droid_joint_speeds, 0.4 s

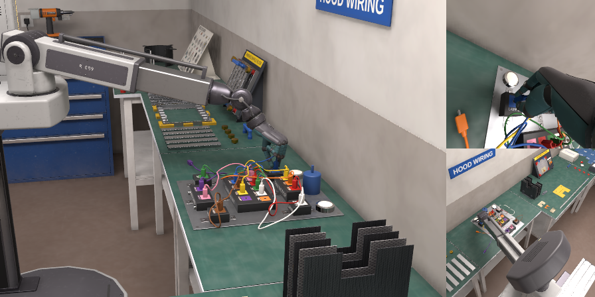R joints 14 78 203 -13 -43 14, 798 -208 54, -4 -8 -100, 92 -39 -1, 0, tips 8 40 122, 21 58 122, 7 33 70, -8 29 64, -17 31 57. Torso joints 698. Base. Camera 383 -1828 678, 14 93 -33, 99 -15 0

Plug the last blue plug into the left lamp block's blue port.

[0.00, 0.00, -0.002, 0.00, 0.00, 0.00, 0.99, 0.005, 0.002, 0.000, 0.000, 0.000, 0.000, 0.000, 0.000, 0.000, 0.000, 0.000, 0.000, 0.000, 0.000, 0.000, 0.000, 0.000, 0.000, 0.000]
